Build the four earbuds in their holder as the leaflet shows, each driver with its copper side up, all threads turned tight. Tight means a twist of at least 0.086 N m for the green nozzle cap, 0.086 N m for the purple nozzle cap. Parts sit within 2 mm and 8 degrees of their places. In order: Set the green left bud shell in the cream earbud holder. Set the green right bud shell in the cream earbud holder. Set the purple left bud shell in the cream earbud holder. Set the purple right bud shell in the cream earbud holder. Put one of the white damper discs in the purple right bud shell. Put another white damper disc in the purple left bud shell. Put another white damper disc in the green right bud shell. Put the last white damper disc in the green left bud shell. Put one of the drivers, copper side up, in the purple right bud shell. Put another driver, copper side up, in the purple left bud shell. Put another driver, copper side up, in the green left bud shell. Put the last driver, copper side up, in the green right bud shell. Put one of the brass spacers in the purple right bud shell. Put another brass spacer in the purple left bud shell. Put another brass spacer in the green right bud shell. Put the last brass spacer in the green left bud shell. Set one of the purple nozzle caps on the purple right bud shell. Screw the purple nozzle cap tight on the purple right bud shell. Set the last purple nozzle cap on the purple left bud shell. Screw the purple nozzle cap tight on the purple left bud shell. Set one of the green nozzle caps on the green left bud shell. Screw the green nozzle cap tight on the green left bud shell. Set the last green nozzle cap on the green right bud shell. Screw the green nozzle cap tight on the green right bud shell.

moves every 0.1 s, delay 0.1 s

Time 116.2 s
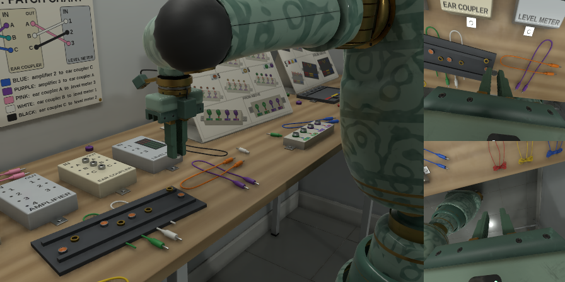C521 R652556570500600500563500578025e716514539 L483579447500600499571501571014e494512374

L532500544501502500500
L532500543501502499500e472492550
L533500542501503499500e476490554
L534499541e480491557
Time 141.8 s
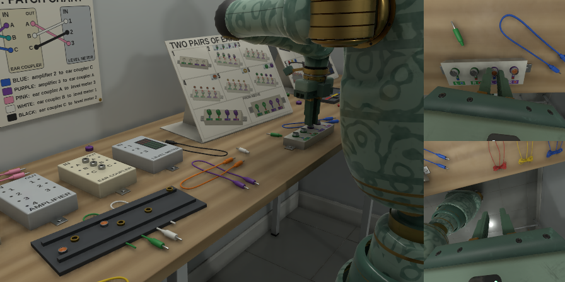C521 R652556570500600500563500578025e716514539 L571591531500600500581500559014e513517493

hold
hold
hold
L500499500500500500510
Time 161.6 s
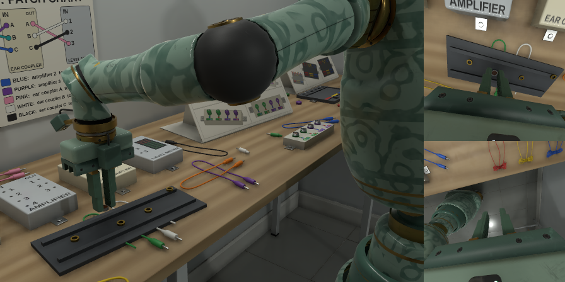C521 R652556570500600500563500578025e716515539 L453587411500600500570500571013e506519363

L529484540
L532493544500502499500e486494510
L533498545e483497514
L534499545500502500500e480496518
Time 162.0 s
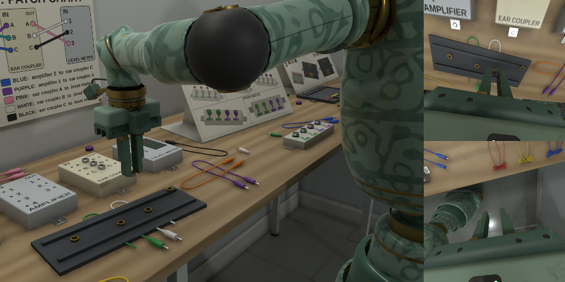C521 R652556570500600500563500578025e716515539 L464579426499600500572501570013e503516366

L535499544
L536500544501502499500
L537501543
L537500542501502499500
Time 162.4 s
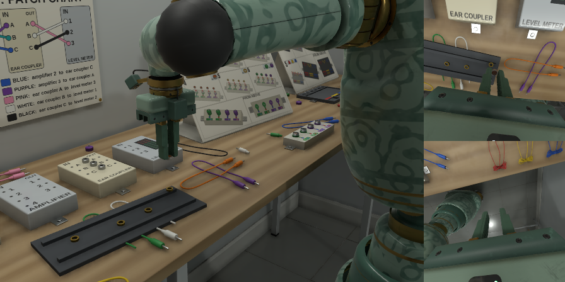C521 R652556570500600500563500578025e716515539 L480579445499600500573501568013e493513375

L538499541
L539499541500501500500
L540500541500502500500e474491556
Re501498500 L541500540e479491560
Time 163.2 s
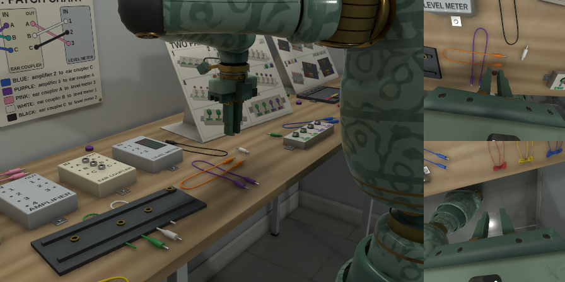C521 R652556570500600500563500578025e716514539 L514579479499600500576501564013e474506422

L543500537
L543500537501502500500
L543499537
L544499537501502499500
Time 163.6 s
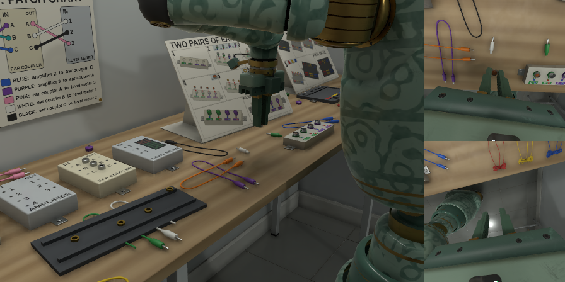C521 R652556570500600500563500578025e716514539 L532580495499600500578501562013e479505451

L543500537
L543502537500502499500
L542505535
L537510530501501500500
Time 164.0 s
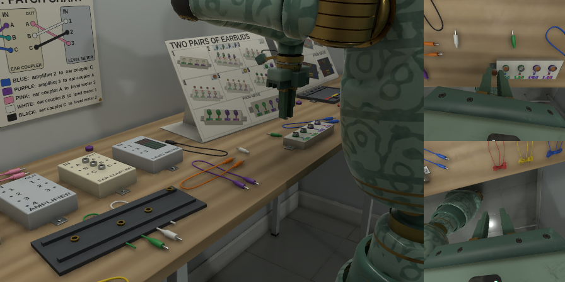C521 R652556570500600500563500578025e716514539 L551580511500600499580501560013e492504475

L529515525501501500500
L518520515
L508521506501501499500
L502513501
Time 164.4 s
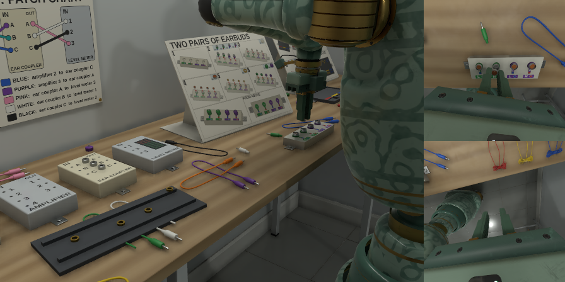C521 R652556570500600500563500578025e716514539 L564586522500600499580501559013e504509487

L500504500
hold
hold
hold
hold
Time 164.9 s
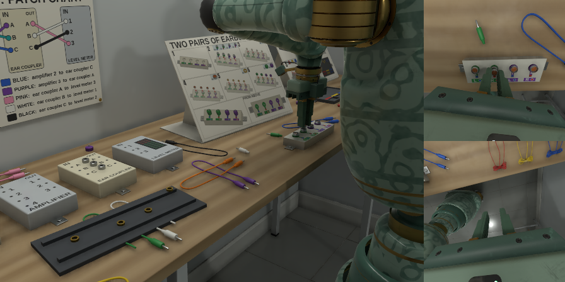C521 R652556570500600500563500578025e716514539 L564590522500600500581500559013e504512487

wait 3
L500501500
L500502499
L500502499
L500502499e499506499
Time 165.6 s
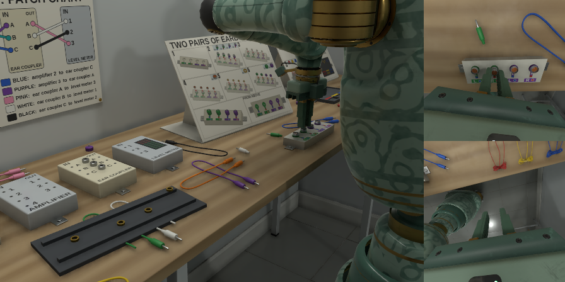C521 R652556570500600500563500578025e716514539 L564590522500600500581500559013e504513487

L500503500
L500503500
hold
hold
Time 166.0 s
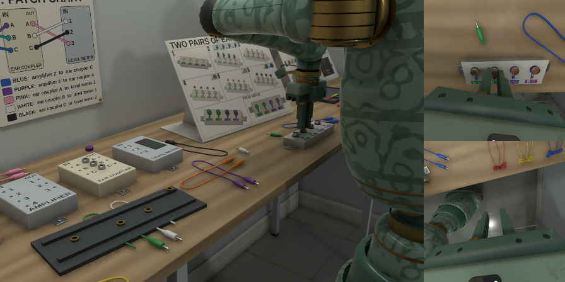C521 R652556570500600500563500578025e716514539 L564591522500600500581500559013e504515487

hold
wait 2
L500500499500500500503
hold
L500499500500500500503
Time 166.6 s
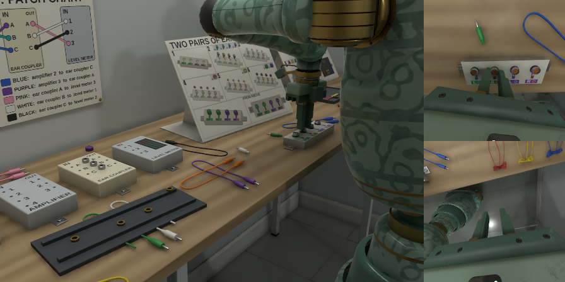C521 R652556570500600500563500578025e716514539 L564592522500600500581500559016e504515487

hold
hold
hold
L499488498
L496477496
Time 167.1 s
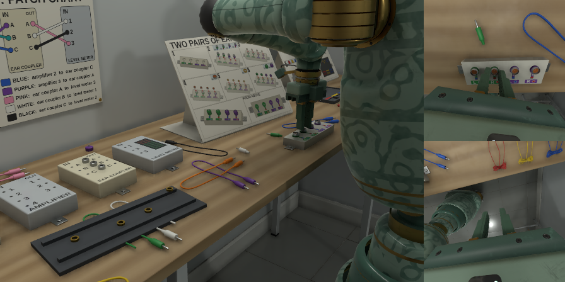C521 R652556570500600500563500578025e716514539 L564591522500600500581500559019e504515487

L485474489500499500503
L473478480
L463485473500499500500
L458492469
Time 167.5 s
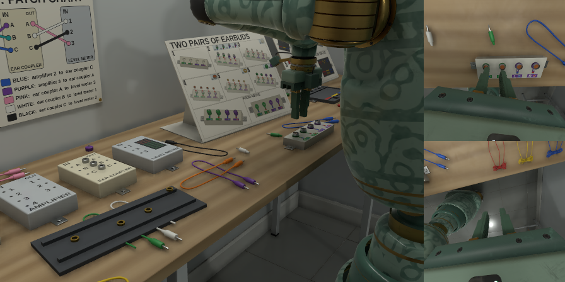C521 R652556570499600500563500578025e716514539 L558581517500600500580500559022e498506481

L457497468499499500500
L457499467e471502451
L457500466499499501500
L457500465
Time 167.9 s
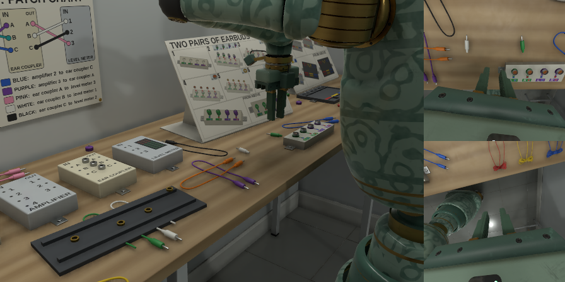C521 R652556570499600500563500578025e716514539 L539579504501600500580499560022e483505462

L458500465499499500500
L459501464499499500500
L461501462499499501500
L462500461499498501500
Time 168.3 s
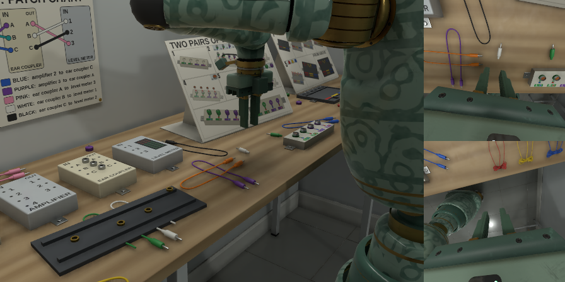C521 R652556570499600500563500578025e716514539 L519579488501600500579499562022e474506429

L463500460
L464500458
L465500457499499500500
L466501457
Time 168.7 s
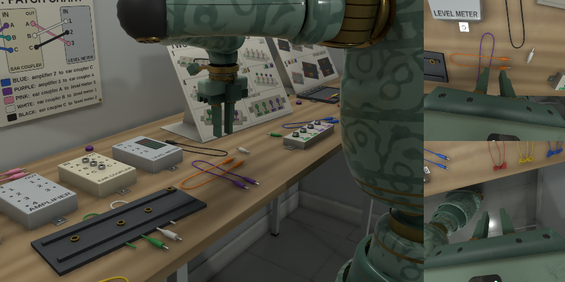C521 R652556570499600500563500578025e716514539 L504579473500600500578499563022e477508407

L466501457
L467502456499499501500
L468506456499498501500
L469511458
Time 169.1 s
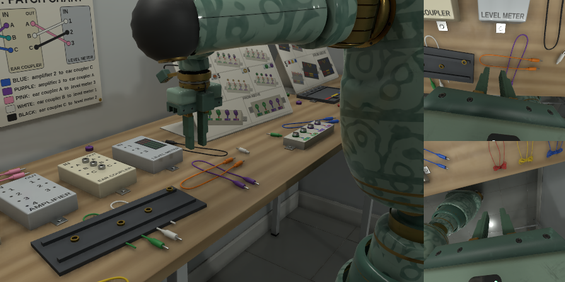C521 R652556570499600500563500578025e716514539 L490580455501600501577499564022e487511383

L475518466499499500500e521505477
L483524476e513505487
L491525487
L497522495
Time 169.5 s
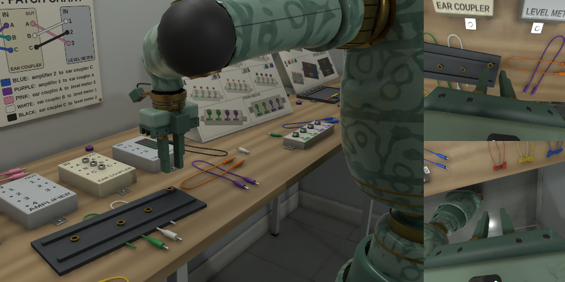C521 R652556570500600500563500578025e716515539 L479587441501600500576499565022e495514373

L500513498500500501500
hold
hold
hold
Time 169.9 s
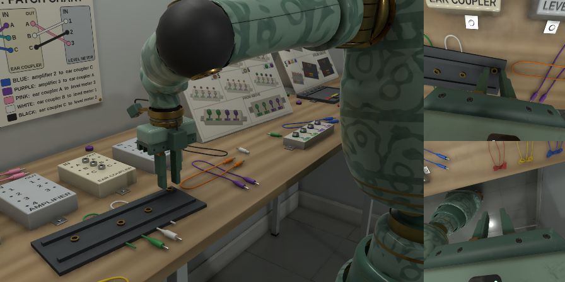C521 R652556570500600500563500578025e716514539 L478593440500600500576500565022e495514373

L500500500
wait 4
L500502500500500500497
L500504500
L500505500
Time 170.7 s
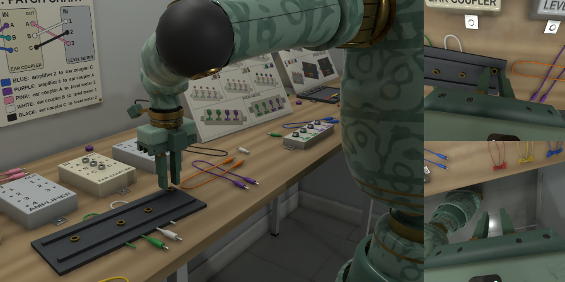C521 R652556570500600500563500578025e716514539 L478594440500600500576500565019e495514373

L500504500
L500502500
hold
hold
L501500499500500500497
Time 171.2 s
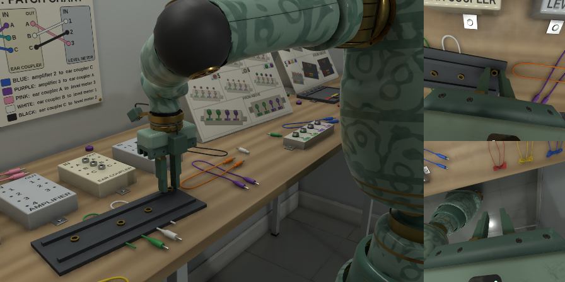C521 R652556570500600500563500578025e716514539 L478595440500600500576500565019e494514374

hold
L500500500500500500497
hold
L500500500500500500497
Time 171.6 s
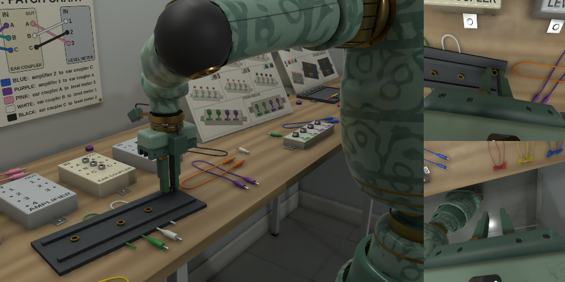C521 R652556570500600500563500578025e716514539 L478596440500600500576500565014e494514374

hold
hold
L500500500500500500496
L500500500500500500509
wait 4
L501487500
L502475502500499500500
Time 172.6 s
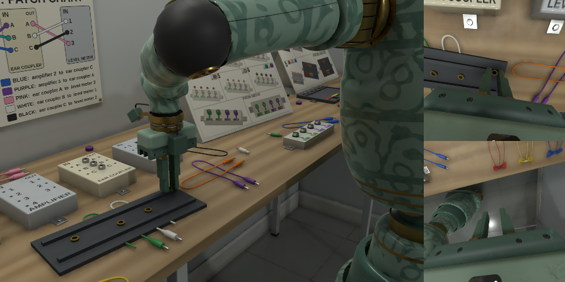C521 R652556570500600500563500578025e716514539 L478595440500600500576500565014e494514374

L507469510
L514469520500499500500
L522476532500498500500
L528485540
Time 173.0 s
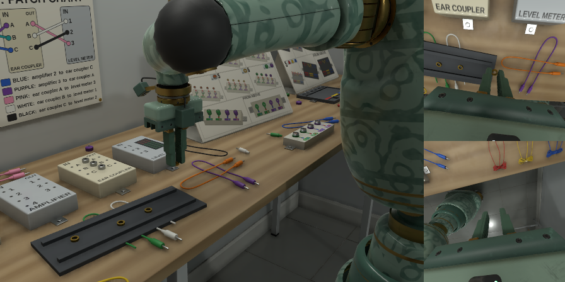C521 R652556570500600500563500578025e716514539 L482582446499600500574500567014e494513374

L530493543500498499500
L531497544
L532499543501499500500e474491553
L533500542501498500500e479490559
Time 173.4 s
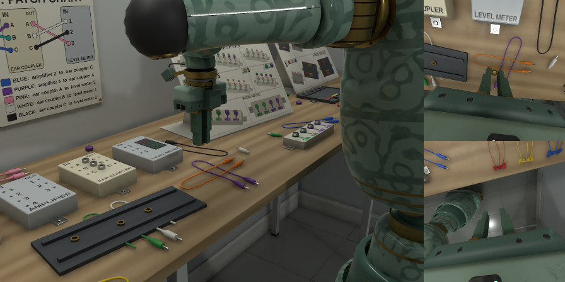C521 R651556570500600500563500578025e716514539 L496579464500600499573500569014e482511392

L534499541
L536500540501498499500
L537500540501498500500
L538500539
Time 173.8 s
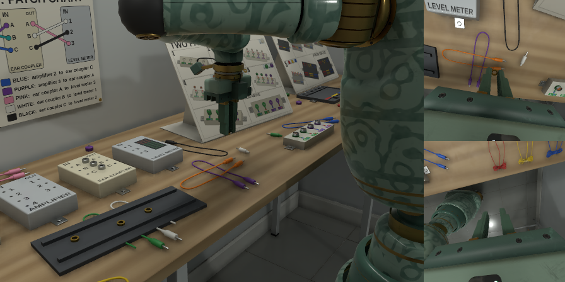C521 R652556570500600500563500578025e716514539 L511579481500600499570501571014e475507418

L539499538501499500500
L539499537501498499500
L539499537501498499500
L539500537501498499500
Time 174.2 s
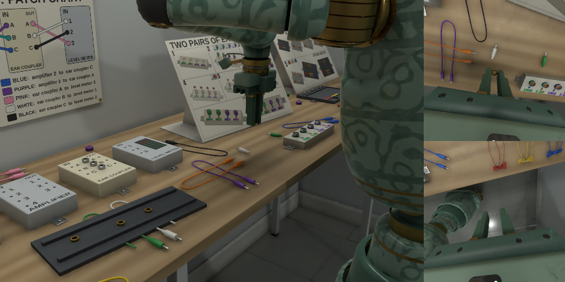C521 R652556570500600500563500578025e716514539 L531579500500600499569501573014e479505453

L540500536501498500500
L541499535501498500500
L541499535
L541500535501499499500
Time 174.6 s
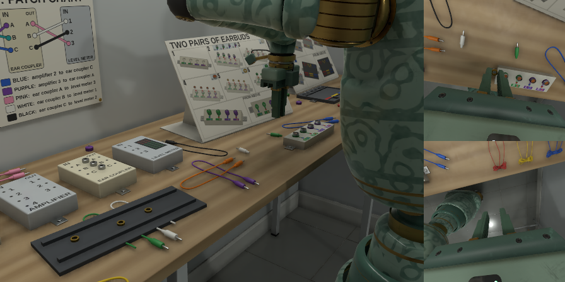C521 R652556570500600500563500578025e716514539 L546579513499600499567501575014e488504470

L541500535501498499500
L541500535501498500500
L540502535501498500500
L539505534
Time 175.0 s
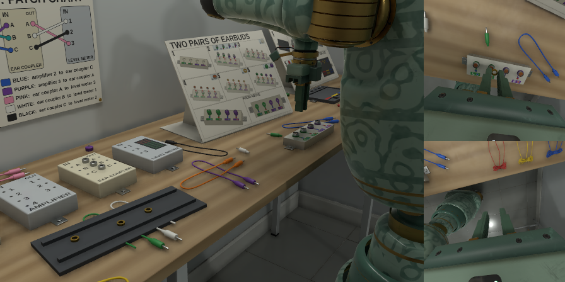C521 R652556570500600500563500578025e716514539 L564580528499600499565501576014e505504487

L533511529502499500500
L525516522502499500500
L514520513501499499500
L505520506
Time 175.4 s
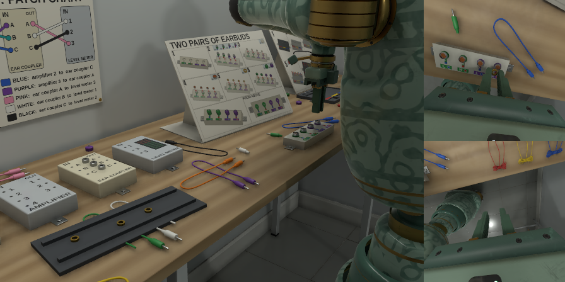C521 R652556570500600500563500578025e716514539 L578585538500600499563501577014e521509497

L500513502
hold
L500500500
hold
hold
